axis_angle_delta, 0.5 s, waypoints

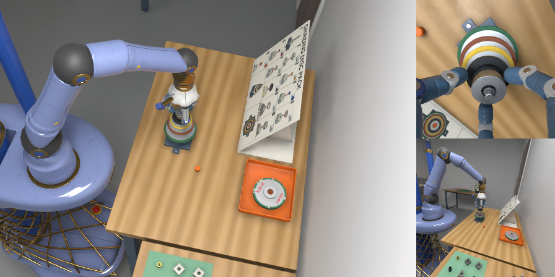R 414 236 151, 0 0 -100, -39 92 0, 46, tips 0 -31 147, 27 16 146, -27 16 147. Base. Camera 559 -595 1402, -3 52 -86, 98 19 8

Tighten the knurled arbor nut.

position: 0.0 0.0 0.1; rotation: 0.00 0.00 1.00 62.1; gripper: 4.6; thumb: 0.0 0.0 0.0; index: 0.0 0.0 0.0; middle: 0.0 0.0 0.0
